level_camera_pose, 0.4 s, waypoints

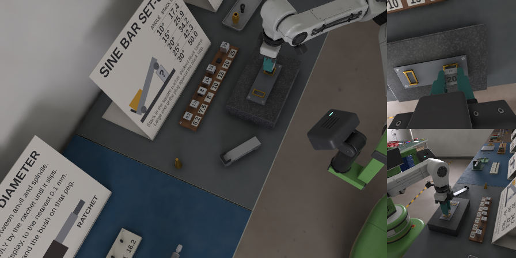R 164 1081 778, -1 100 0, 43 0 90, 23. Camera 1175, -6 89 46, 100 7 0
R541770444499600500543500590023

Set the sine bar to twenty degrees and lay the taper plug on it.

R542771444499600500543500590000
